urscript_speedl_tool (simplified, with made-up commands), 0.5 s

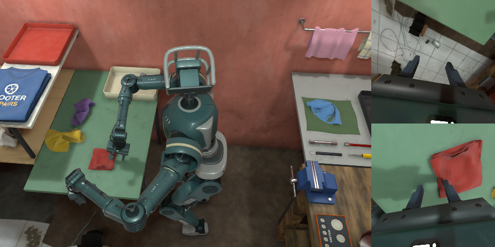R -382 1443 897, -23 97 2, -97 -23 8, 50. L -453 1332 595, 0 100 0, 100 0 9, 66. Base. Camera 2274, -1 79 61, 100 1 0

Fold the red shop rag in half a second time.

right: speedl(in_tool([-0.001, -0.030, -0.022, 0.11, 0.01, 0.00]), a=5)
right: rq_move(133)
left: speedl(in_tool([0.000, 0.000, 0.000, 0.00, 0.00, 0.00]), a=5)
left: rq_move(102)
set_base([0.000, 0.000, 0.000])
